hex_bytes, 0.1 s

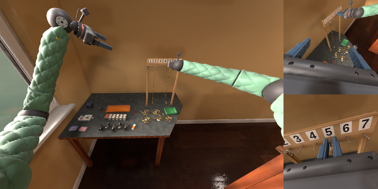R 281 257 928, -3 19 98, 100 0 3, 12. L -208 57 637, 68 45 58, 48 34 -81, 110. Camera 818, 0 55 83, 100 0 0

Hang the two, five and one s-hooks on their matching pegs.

7F980180B800800800C34800800800800800800000
